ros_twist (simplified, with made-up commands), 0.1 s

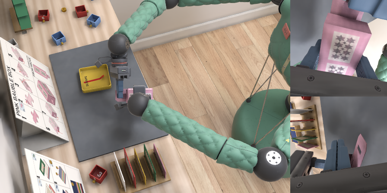R 935 31 109, 20 69 -70, 17 -73 -66, 0. L 854 49 96, -20 -68 -71, -19 -68 71, 56. Base. Camera 1112 1063 1534, -16 -57 -81, -96 29 -1

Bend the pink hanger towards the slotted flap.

right_twist: {linear: {x: -0.004, y: -0.002, z: -0.001}, angular: {x: 0.05, y: 0.01, z: -0.03}}
right_gripper: {position: 0.013}
left_twist: {linear: {x: 0.000, y: 0.000, z: 0.000}, angular: {x: 0.00, y: 0.00, z: 0.00}}
left_gripper: {position: 0.049}
cmd_vel: {linear: {x: 0.000, y: 0.000}, angular: {z: 0.00}}
